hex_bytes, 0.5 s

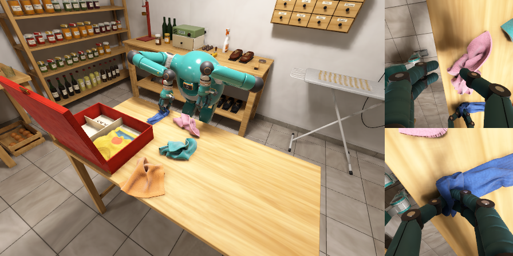R -151 681 1028, -14 98 -11, -77 -18 -62, 1, tips 0 -10 146, 12 8 147, -12 9 147. L 90 574 909, 0 100 1, -65 1 -76, 35, tips 0 27 145, 12 -25 147, -12 -26 147. Base. Camera 714, 3 63 78, 100 -5 0

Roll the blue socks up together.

8068377C795980F7A4FFF800800800800800800800800800800800800800800800B9C800800800800800800800800800800800800
